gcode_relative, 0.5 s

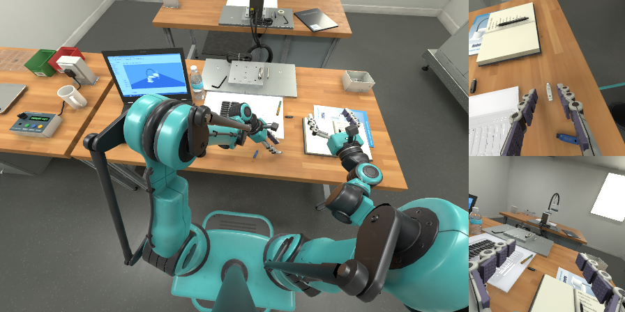R 507 -275 1007, 97 24 -7, 24 -97 6, 116. L 473 -131 810, 0 -64 -77, -100 0 0, 42. Camera 38 6 1499, 47 5 -88, 11 -99 0

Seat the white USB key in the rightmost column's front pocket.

T2 G91 G1 X-1.1 Y-2.6 Z-12.1 A0.0 B0.1 C0.5 S27.5
